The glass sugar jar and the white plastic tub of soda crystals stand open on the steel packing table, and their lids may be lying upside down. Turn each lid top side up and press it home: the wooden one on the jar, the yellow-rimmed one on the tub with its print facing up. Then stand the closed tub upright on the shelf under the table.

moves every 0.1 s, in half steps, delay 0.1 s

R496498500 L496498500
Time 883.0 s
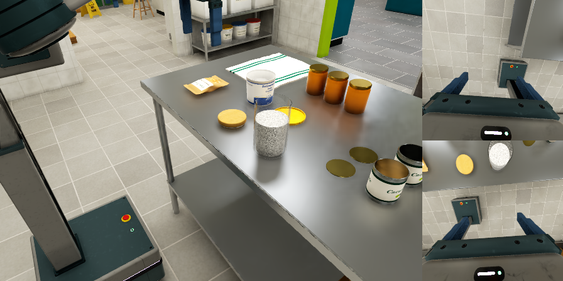C536 R490551414500600500552500415110e439516342 L387566610500600500552500415110e318454597

R496492500e498490500 L498492500
R496478498e500478500 L498478500e504480500
R496460498e498460500 L498460500e502464500
R496448498e496438500 L496448500e500452500
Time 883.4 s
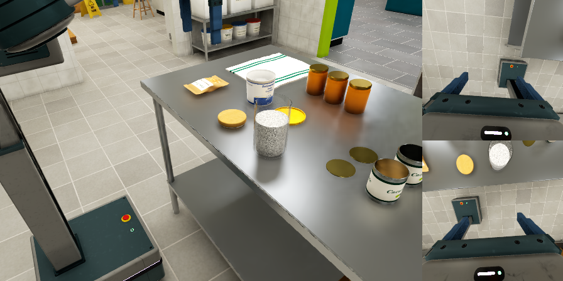C536 R490548414500600500552500415110e439513342 L387564610500600500552500415110e318451597

R496446500e500442500 L496446500e502448502
R494456499e502460500 L496458502e506458503
Re502482500
hold
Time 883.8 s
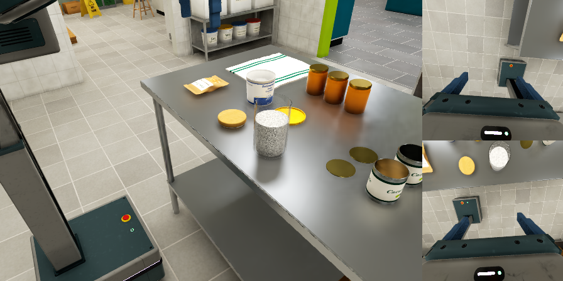C536 R489541414500600500552500415110e439507342 L387557610500600500552500415110e318444597

hold
hold
hold
hold
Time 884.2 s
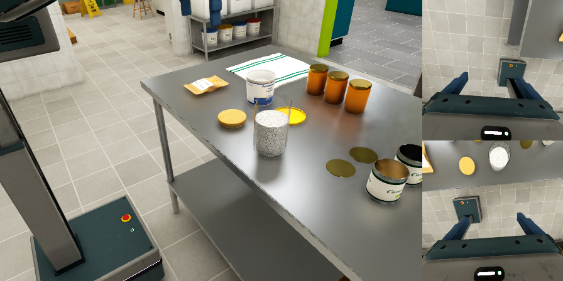C536 R490541414500600500552500415110e439506342 L387556610500600500552500415110e318444597

R496498500
R500504500 L496498500
R506514503500498498500
R511526505500498496500
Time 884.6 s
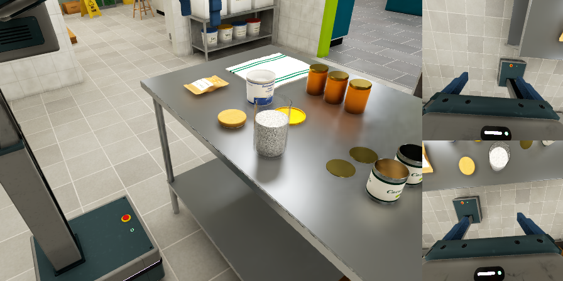C536 R490542415500600500552500415110e439506342 L387556610500600500552500415110e318444597

R519542510503496492500e523564507
R524556515503496490500e527588507
R530572522505496489500e533610514
R533582528506496487500e528614517
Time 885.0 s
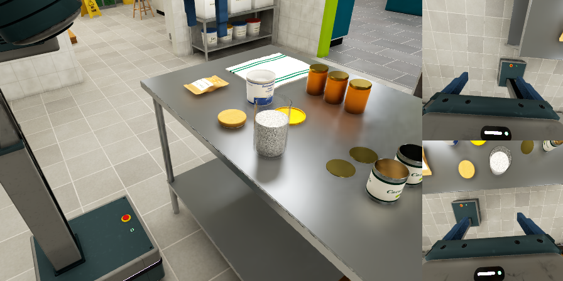C536 R494550417505600502554499416110e443517343 L387556610500600500552500415110e318444597

R534592534506496485500e525626523
R533598542506496483500e523638531
R530600550508496481500e517644540
R528602556508498481500
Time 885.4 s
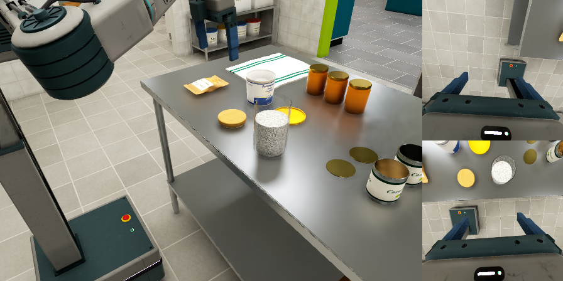C536 R500566423513599506556497417110e447538347 L387556610500600500552500415110e318444597

R523600561510500481500
R517596562510502481500
R513588564510502481500
R507580561510504483500
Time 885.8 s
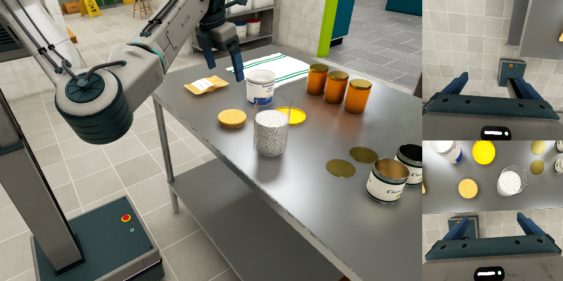C536 R504583433523597511555496417110e447563356 L387556610500600500552500415110e317444597

R501570559510506485500
R498560554508506487500
R494552548508506487500
R495542540505506489500
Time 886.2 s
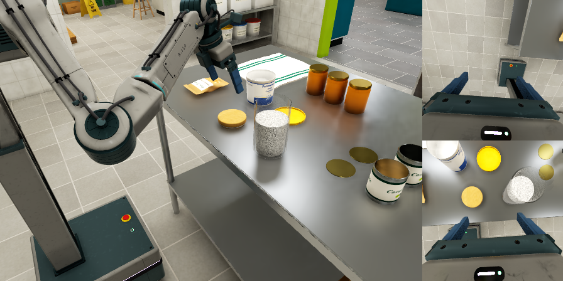C536 R505594443531594515552496415110e442581366 L387556610500600500552500415110e317444597

R494530532505506493500
R495520522505504495500
R494510513
hold
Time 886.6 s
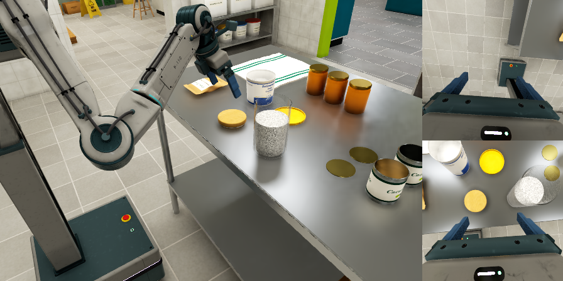C536 R504598447535592516550496414110e439589372 L387556610500600500552500415110e317444597

hold
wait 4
R496496498
hold
hold
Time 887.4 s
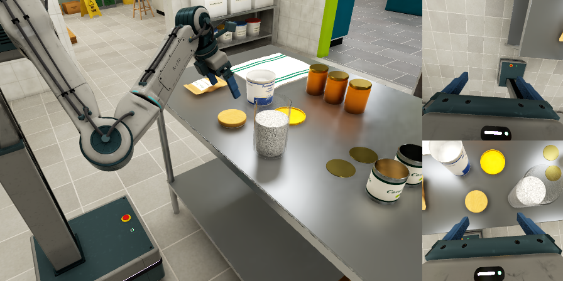C536 R504599447535592517550496413110e439589372 L387556610500600500552500415110e317444597

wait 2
R498498500
R497502506500502498500
R496512516502504496500
R491526527505506495500
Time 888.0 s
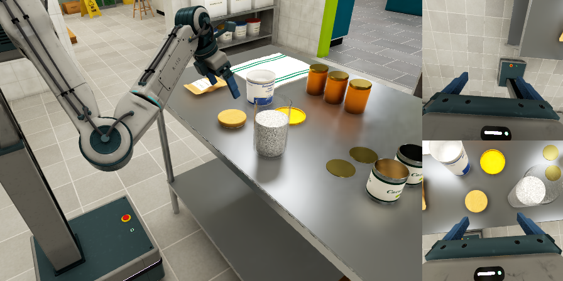C536 R504599448536592516550496413110e438591373 L387556610500600500552500415110e317444597

R487538539505508493500
R482544548507512489500
R480546552507514489500
R476542550507516489500
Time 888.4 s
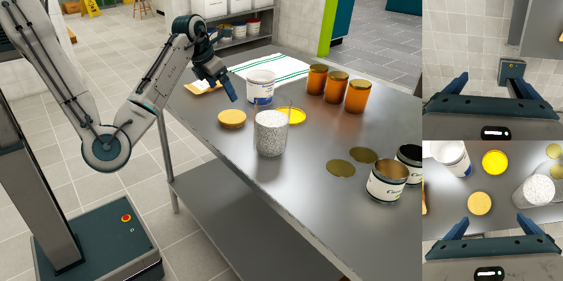C536 R502605454541590518545497411110e431603384 L387556610500600500552500415110e318444597

R475536543505514491500
R478526534505512493500
R483516522
R491508511502506498500
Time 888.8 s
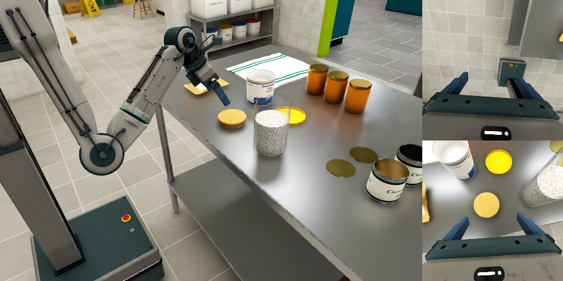C536 R499611461546587517538498407110e421612396 L387557610500600500552500415110e318444597

hold
hold
hold
L498498498
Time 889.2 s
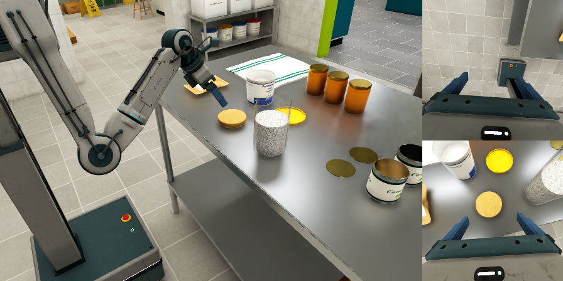C536 R498612462547587517536498407110e420613397 L387556610500600500552500415110e317444597

hold
R511516507497500506500
R536550522496500516500
R556584537493500527500
R567604546490500533500
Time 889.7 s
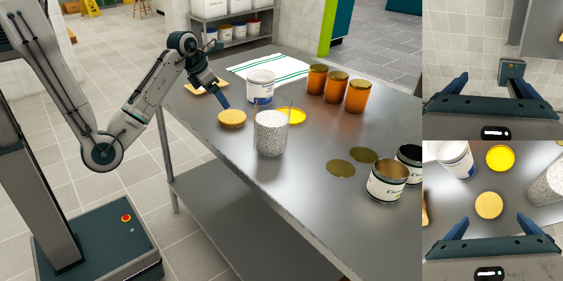C536 R502618465541590515536499407110e422615405 L386556610500600500552500415110e318444597

R558604541491500529500
R537594527
R515570510
R502540500
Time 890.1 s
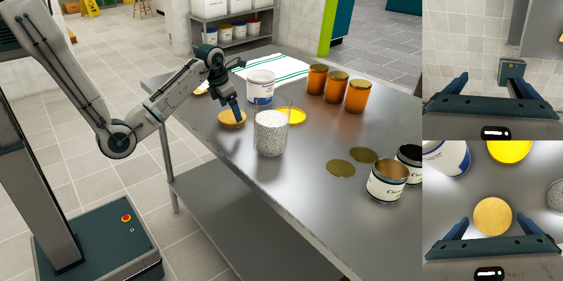C536 R511635471529595511536500407110e425616417 L387557610500600500552500415110e318444597

hold
hold
hold
hold
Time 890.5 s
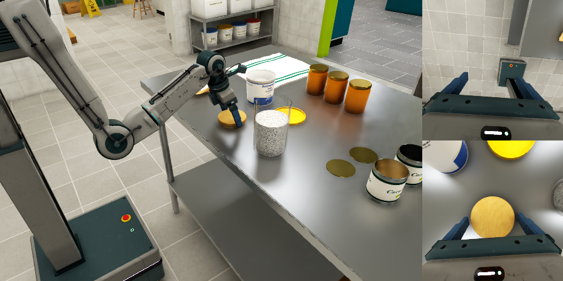C536 R510637470529595511536500407110e424616417 L386556610500600500552500415110e317444597

R500500500500500500460
R498498498500500500460
R496496498500500500460
hold
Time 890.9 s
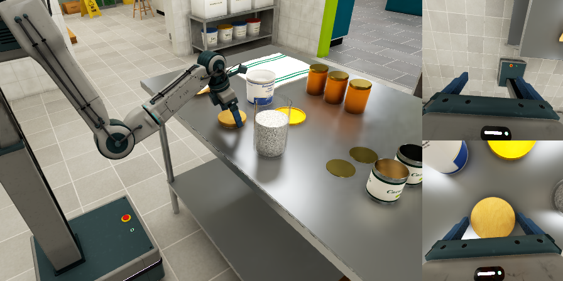C536 R510637471529595511536500407106e424616417 L387557610500600500552500415110e318444597

R498498498500500500460
R500498498500500500490
R500498500500500500490
R500498498500500500490
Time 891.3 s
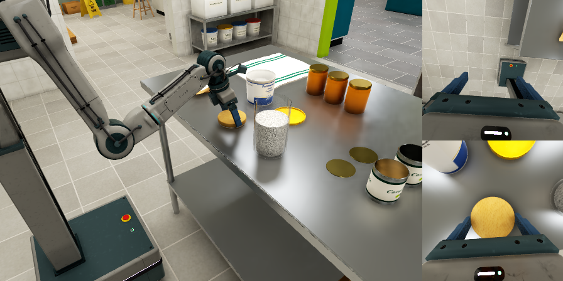C536 R510637470529595511536500407097e424616417 L387557610500600500552500415110e318444597

hold
R498498498
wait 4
R500456500502500496500
R502414500505500491500
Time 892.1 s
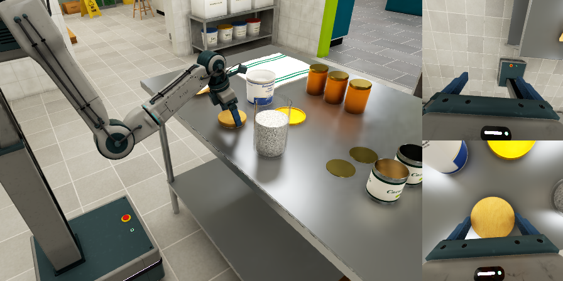C536 R510636470529595511536500407097e424616417 L387557610500600500552500415110e317444597

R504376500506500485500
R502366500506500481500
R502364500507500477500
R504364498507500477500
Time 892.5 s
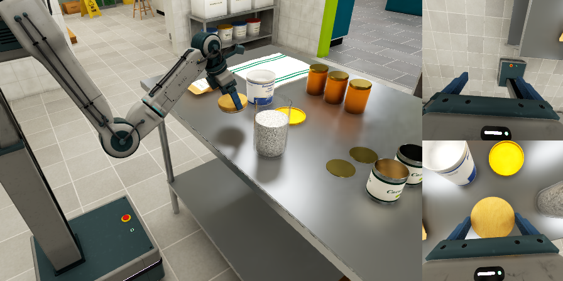C536 R511616471538591514536499407097e430614415 L387557610500600500552500415110e317444597

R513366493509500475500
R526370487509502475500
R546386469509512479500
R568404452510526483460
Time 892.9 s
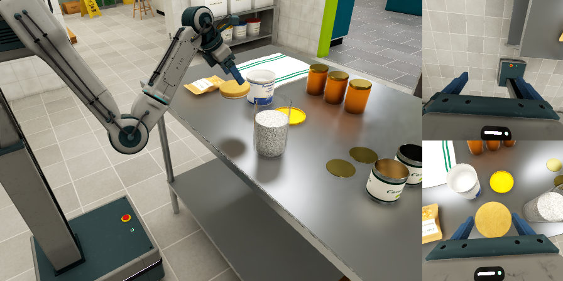C536 R515595469551584518534499406087e439608412 L387557610500600500552500415110e318444597

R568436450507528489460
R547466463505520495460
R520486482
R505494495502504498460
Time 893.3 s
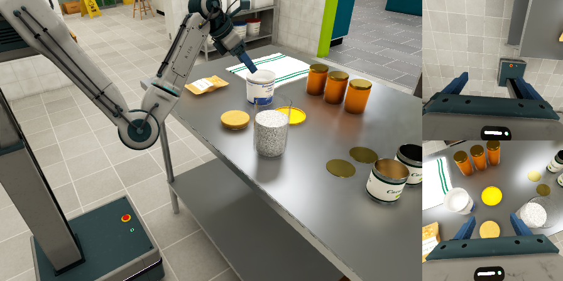C536 R524587463556582514523501403057e446603407 L387556610500600500552500415110e317444597

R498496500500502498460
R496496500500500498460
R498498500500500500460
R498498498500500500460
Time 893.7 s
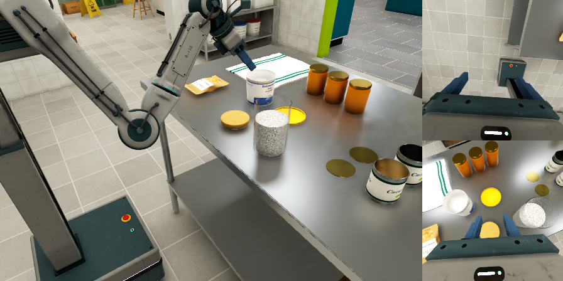C536 R524587463557581514522501402026e446603407 L387557610500600500552500415110e317444597

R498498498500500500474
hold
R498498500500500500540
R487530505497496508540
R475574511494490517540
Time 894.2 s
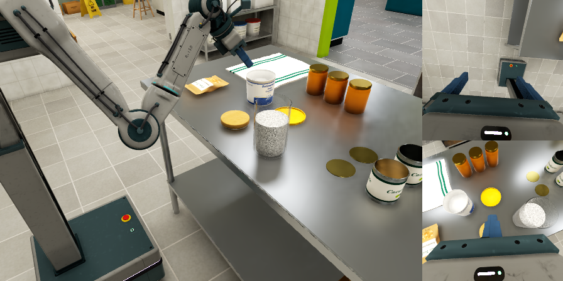C536 R524587463557581513522501402000e445603407 L387557610500600500552500415110e317444597

R462614516491486527540
R456632517490484533540
R453638519490482535540
R453636519490482535540
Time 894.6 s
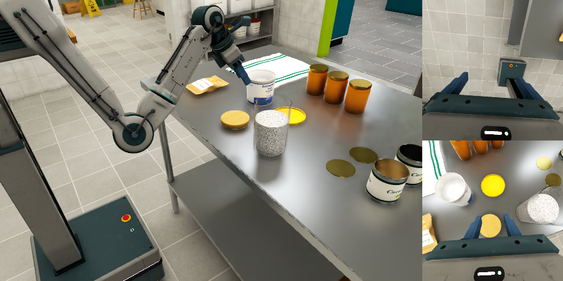C536 R518605465543589513529500404067e438609411 L387557610500600500552500415110e317444597

R462606516491486527532
R475562509
hold
hold
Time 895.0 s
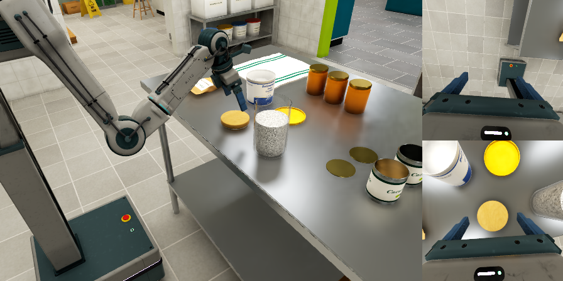C536 R513621468529595511536500407110e433612414 L387557610500600500552500415110e317444597

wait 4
R500498498
hold
hold
hold
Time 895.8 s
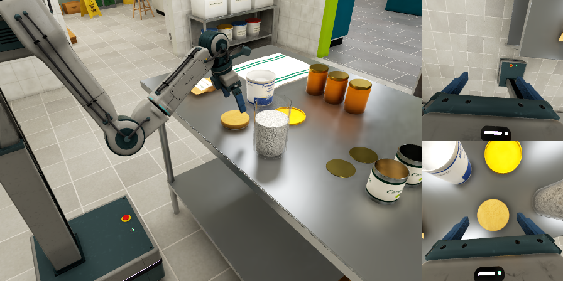C536 R513622468529595511536500407110e433612414 L387557610500600500552500415110e317444597

R500536498
R500570498
R498590498
R498578498
R498552500
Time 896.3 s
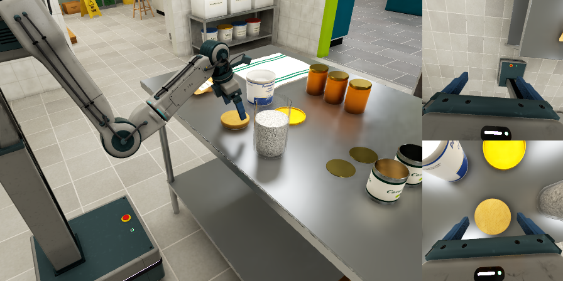C536 R513632468529595511536500407110e428614414 L387557610500600500552500415110e317444597

hold
hold
hold
hold
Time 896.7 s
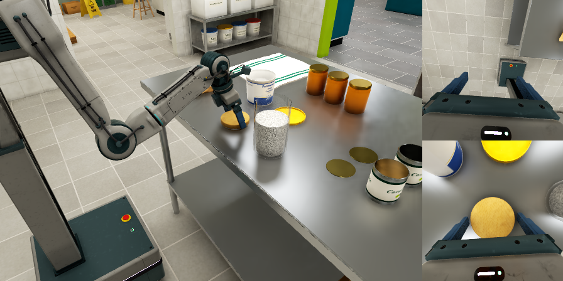C536 R513637468529595511536500407110e426615414 L387557610500600500552500415110e317444597

R498498498500500500460
R498498498500500500460
R498498498500500500460
R498498498500500500460
R498496498500500500490
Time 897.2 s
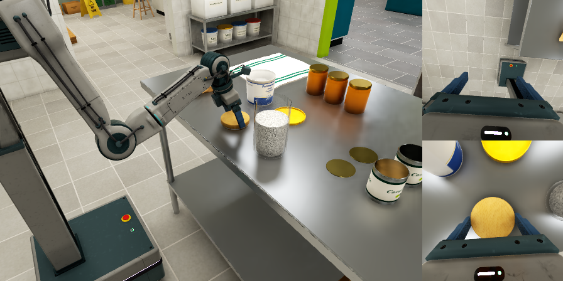C536 R513637468529595511536500407097e426615414 L387557610500600500552500415110e317444597

R498496498500500500490
R498496498500500500490
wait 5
R502452500503500494500
R502404500503500488500
R504364500506500481500
R502350500507500477500
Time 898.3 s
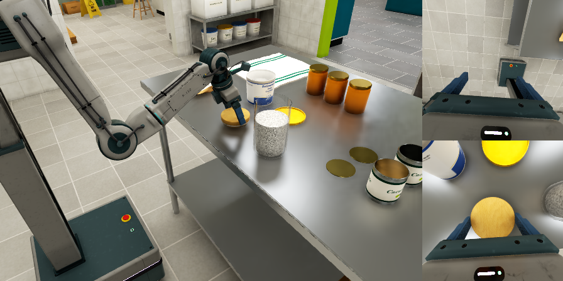C536 R513629468532594512536500407097e429614413 L387557610500600500552500415110e317444597

R504348498509500475500
R509348495509500475500
R526356485509504475500
R546368471509512475500
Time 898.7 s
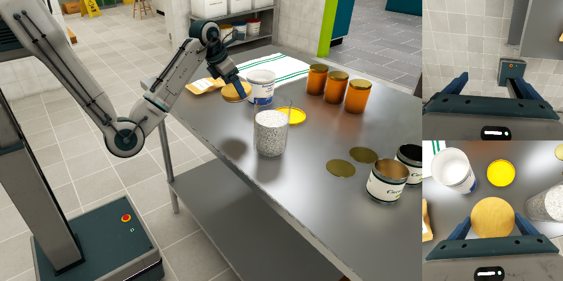C536 R515604468545588516536499407097e437609410 L387557610500600500552500415110e317444597

R574394450511528479500
R596420435512542483500
R612446421511550489500
R612460419511548491500
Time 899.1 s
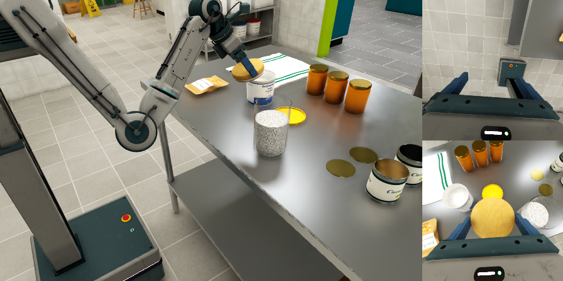C536 R527588460557581513521501402097e448600403 L387557610500600500552500415110e317444597

R582474439507536493500
hold
hold
hold
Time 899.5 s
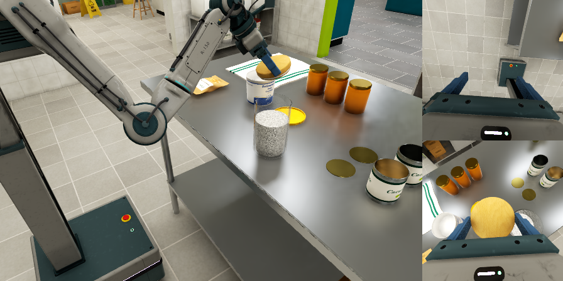C536 R540584451561579505502505400097e452595401 L387556610500600500552500415110e317444597

hold
R498498500
R496506479499500508500
R490518446497500524500
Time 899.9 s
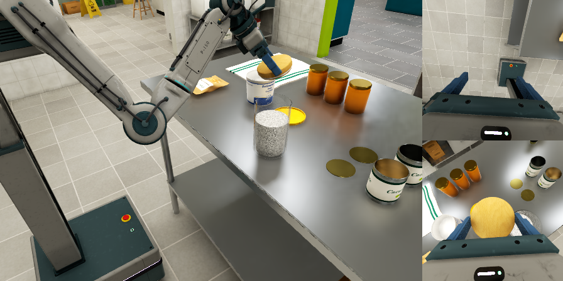C536 R540584451561579505501505400097e452595401 L387557610500600500552500415110e317444597

R484528414496500538500
R480532395495500546500
R480534397495500544500
R482536411496500538500
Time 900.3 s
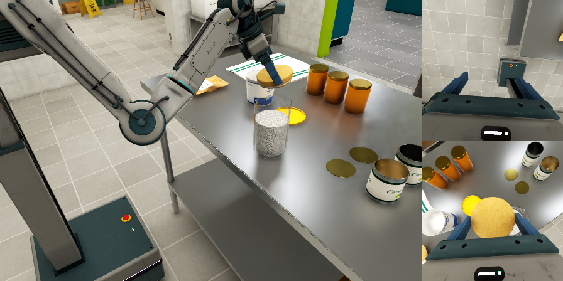C536 R538589439545589502501502400097e454587387 L387557610500600500552500415110e317444597

R485536440497500526500
R490534467
R493528487497500506500
R496526498
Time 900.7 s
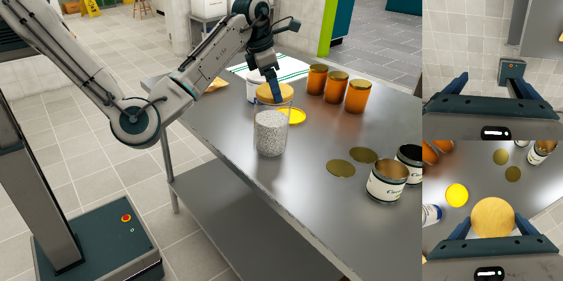C536 R536595429531595501501501400097e453584381 L387556610500600500552500415110e317444597

R498520500
hold
hold
hold
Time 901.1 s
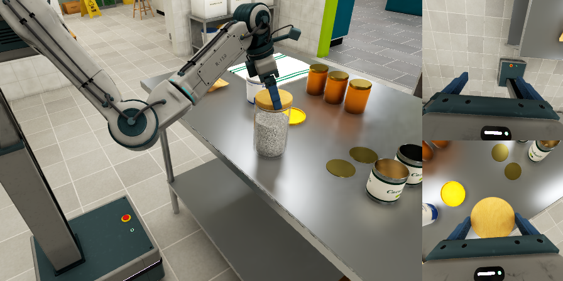C536 R536598429531595500501500400097e452585381 L387556610500600500552500415110e318444597

hold
R498500500
R498502500
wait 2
R498510500
R498518500
